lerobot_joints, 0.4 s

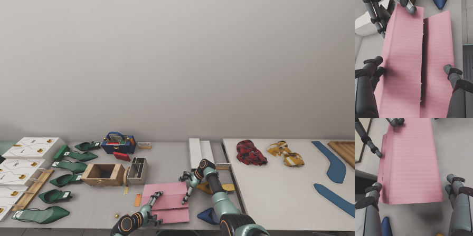R joints 10 -7 58 30 -87 -1, 370 -32 81, -29 60 -75, 95 6 -32, 126, tips 0 -74 146, 12 72 147, -12 72 147. L joints -35 -2 97 51 -44 -38, 280 99 88, 45 -55 -71, -87 -8 -49, 120, tips 0 69 146, 12 -68 147, -12 -68 147. Torso joints 898. Base. Head 0 43. Camera 133 -1 925, 73 0 -68, 0 -100 0
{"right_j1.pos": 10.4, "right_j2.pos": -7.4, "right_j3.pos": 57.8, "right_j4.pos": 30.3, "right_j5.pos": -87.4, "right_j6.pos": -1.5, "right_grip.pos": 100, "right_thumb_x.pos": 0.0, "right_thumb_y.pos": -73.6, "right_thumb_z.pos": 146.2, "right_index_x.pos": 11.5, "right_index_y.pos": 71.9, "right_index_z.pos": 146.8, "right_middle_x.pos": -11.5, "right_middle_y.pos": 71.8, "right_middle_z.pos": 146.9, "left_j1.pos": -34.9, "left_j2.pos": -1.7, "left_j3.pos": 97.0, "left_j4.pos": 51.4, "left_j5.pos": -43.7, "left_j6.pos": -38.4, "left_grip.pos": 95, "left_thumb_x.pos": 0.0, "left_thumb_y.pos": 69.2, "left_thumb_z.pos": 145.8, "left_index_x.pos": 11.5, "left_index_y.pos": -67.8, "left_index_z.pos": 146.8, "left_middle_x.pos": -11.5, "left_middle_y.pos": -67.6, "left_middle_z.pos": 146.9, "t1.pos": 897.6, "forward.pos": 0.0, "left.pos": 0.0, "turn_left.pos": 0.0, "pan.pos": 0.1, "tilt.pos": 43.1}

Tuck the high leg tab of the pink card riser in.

{"right_j1.pos": 11.0, "right_j2.pos": -7.4, "right_j3.pos": 57.2, "right_j4.pos": 30.3, "right_j5.pos": -87.5, "right_j6.pos": -1.4, "right_grip.pos": 82, "right_thumb_x.pos": 0.0, "right_thumb_y.pos": -71.2, "right_thumb_z.pos": 145.8, "right_index_x.pos": 11.5, "right_index_y.pos": 51.5, "right_index_z.pos": 146.8, "right_middle_x.pos": -11.5, "right_middle_y.pos": 51.6, "right_middle_z.pos": 147.0, "left_j1.pos": -34.9, "left_j2.pos": -2.0, "left_j3.pos": 94.8, "left_j4.pos": 54.0, "left_j5.pos": -41.3, "left_j6.pos": -43.6, "left_grip.pos": 100, "left_thumb_x.pos": 0.0, "left_thumb_y.pos": 81.2, "left_thumb_z.pos": 140.8, "left_index_x.pos": 11.5, "left_index_y.pos": -68.0, "left_index_z.pos": 146.4, "left_middle_x.pos": -11.5, "left_middle_y.pos": -64.3, "left_middle_z.pos": 147.9, "t1.pos": 896.6, "forward.pos": 0.0, "left.pos": 0.0, "turn_left.pos": 0.0, "pan.pos": 0.0, "tilt.pos": 43.2}
